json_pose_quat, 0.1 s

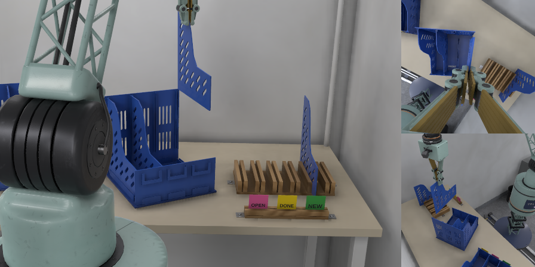R 334 -768 482, -1 -1 -100, -55 -84 2, 2. Base. Camera -585 537 693, 52 -79 -33, -83 -56 3
{"arm": {"position": [0.334, -0.768, 0.482], "rotation": [0.008, 0.959, -0.284, -0.002], "gripper": 0.002}, "base": [0.000, 0.000, 0.000]}

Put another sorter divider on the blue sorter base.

{"arm": {"position": [0.371, -0.742, 0.505], "rotation": [-0.001, 0.966, -0.259, 0.001], "gripper": 0.000}}
